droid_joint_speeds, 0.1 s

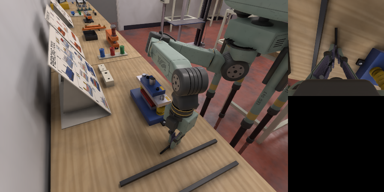R joints 36 101 -79 113 -76 95 -118, 634 168 20, 1 1 -100, 30 -96 0, 6. Torso joints 584. Base. Camera 870 406 477, -33 -69 -64, -91 41 3

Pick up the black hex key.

[0.29, 0.10, 0.32, 0.16, 0.07, -0.04, 0.20, 1.00, 0.000, 0.000, 0.000, 0.00]
